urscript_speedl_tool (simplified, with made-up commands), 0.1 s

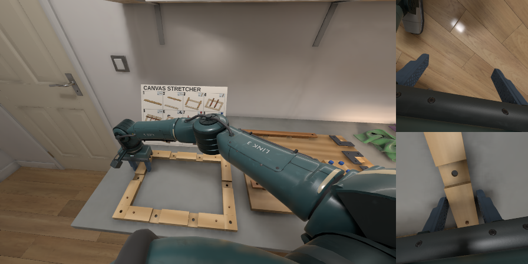R -240 497 362, 0 100 0, -100 0 9, 50. L -344 940 -220, 0 100 1, -94 1 -35, 110. Base. Head -20 39. Camera 1342, 0 63 77, 100 0 0

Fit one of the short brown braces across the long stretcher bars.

right: speedl(in_tool([-0.001, -0.029, -0.139, 0.01, -0.02, 0.09]), a=5)
right: rq_move(138)
left: speedl(in_tool([0.000, 0.000, 0.000, 0.00, 0.00, 0.00]), a=5)
left: rq_move(0)
set_base([0.000, 0.000, 0.00])
set_head([0.00, 0.00])
